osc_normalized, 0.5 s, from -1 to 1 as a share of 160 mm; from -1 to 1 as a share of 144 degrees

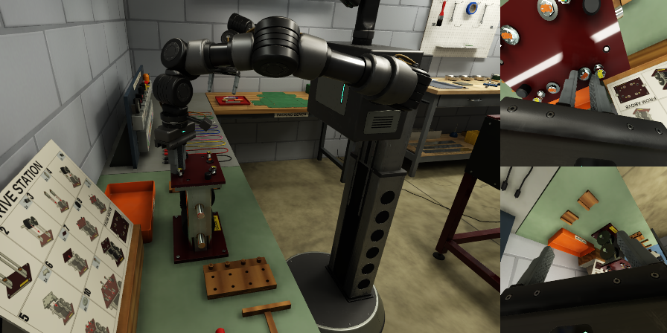R 455 -333 1122, 25 40 -88, -85 53 0, 100. L 659 177 1023, 0 0 -100, 65 76 0, 20. Camera 667 950 1394, -24 -87 -43, -97 24 4

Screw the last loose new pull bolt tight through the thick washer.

[0.000, 0.000, 0.000, 0.000, 0.000, 0.000, -0.81, 0.004, 0.001, 0.001, 0.000, 0.000, 0.018, 0.86]
